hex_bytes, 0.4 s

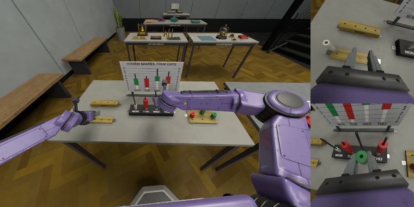R 22 438 438, -16 70 69, 97 0 23, 31. L -378 508 406, 0 67 74, 100 0 0, 34. Base. Head -4 46. Camera 609, 0 72 69, 100 0 0

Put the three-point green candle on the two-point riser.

9A94DF8958687EF7ADC9D8284647C286C81B79AA25800800800800800
